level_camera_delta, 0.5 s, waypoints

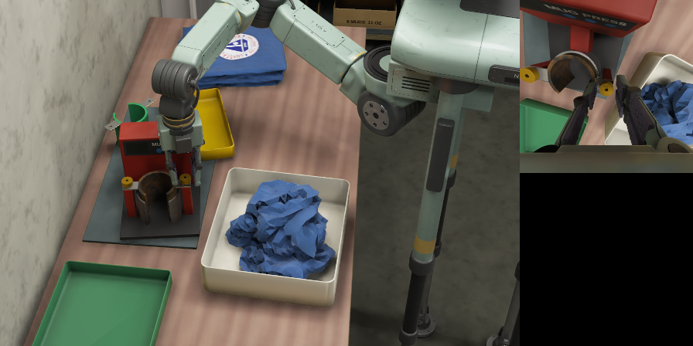R -181 1224 1312, 0 100 0, 97 0 22, 31. Base. Camera 1354, -1 68 73, 100 2 0

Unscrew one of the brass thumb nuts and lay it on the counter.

R500500500500537500487 B500500500
